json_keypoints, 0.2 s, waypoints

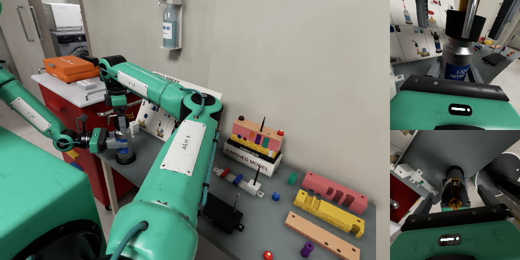R 535 218 178, 0 0 -100, -64 -77 0, 110. L 538 215 96, 66 -75 -8, -75 -66 0, 61. Base. Camera 49 -330 591, 76 37 -53, 47 -88 7
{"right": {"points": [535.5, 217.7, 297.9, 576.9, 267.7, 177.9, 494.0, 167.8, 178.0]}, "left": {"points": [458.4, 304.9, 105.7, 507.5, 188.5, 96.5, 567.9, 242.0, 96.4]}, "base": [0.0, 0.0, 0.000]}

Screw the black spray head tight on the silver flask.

{"right": {"points": [535.1, 218.1, 297.8, 549.2, 281.6, 177.9, 521.9, 154.5, 177.8]}, "left": {"points": [458.5, 305.4, 105.2, 511.5, 192.5, 95.8, 564.4, 239.5, 95.5]}, "base": [0.0, -0.1, 0.000]}
